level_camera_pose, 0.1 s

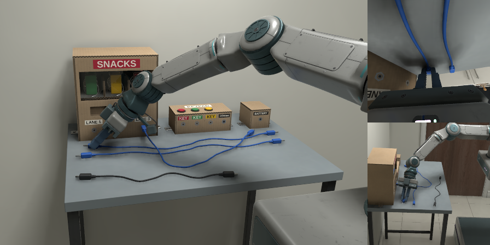R -235 426 973, -67 74 0, -1 0 -100, 12. Camera 441, 1 34 94, 100 -3 0
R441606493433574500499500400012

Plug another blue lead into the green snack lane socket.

R441607493433574500500500400000
